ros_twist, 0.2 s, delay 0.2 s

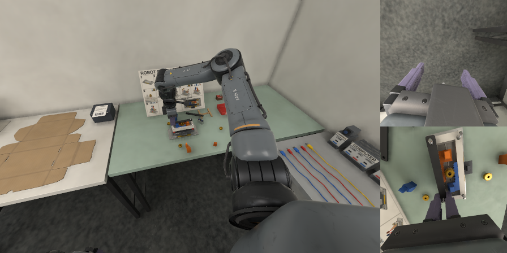R 337 -699 876, -1 -3 -100, -34 94 -2, 15. L 487 -50 775, 0 0 -100, 0 -100 0, 94. Base. Head -84 44. Camera 168 -82 1447, 7 -72 -69, -99 -10 0

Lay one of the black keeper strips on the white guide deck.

right_twist: {linear: {x: 0.010, y: -0.003, z: 0.000}, angular: {x: 0.00, y: 0.00, z: 0.00}}
right_gripper: {position: 0.000}
left_twist: {linear: {x: 0.000, y: 0.000, z: 0.000}, angular: {x: 0.00, y: 0.00, z: 0.00}}
left_gripper: {position: 0.094}
cmd_vel: {linear: {x: 0.000, y: 0.000}, angular: {z: 0.00}}
head: {pan: 0.00, tilt: 0.00}
